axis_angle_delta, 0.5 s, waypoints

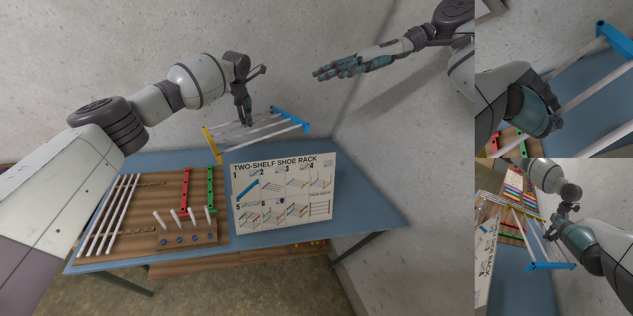R 685 -462 467, 8 16 -98, 41 90 18, 32, tips 73 128 92, 37 171 127, 7 189 126. L 831 -142 283, -46 -21 -86, -87 -9 49, 6, tips 24 -45 153, 30 -73 154, 7 -72 153. Base. Head -7 43. Camera 174 -11 690, 72 -9 -69, -12 -99 0

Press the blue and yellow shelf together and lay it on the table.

right position: 0.0 0.1 0.0; gripper: 3.2; thumb: 0.0 0.0 0.0; index: 0.1 0.4 -0.5
left position: 0.3 -0.3 -1.0; rotation: 0.93 0.00 0.37 1.7; gripper: 0.0; thumb: 0.2 -2.1 -0.8; index: -0.1 1.3 -0.5; middle: 0.0 0.6 -0.3
base: 0.0 0.0 0.0
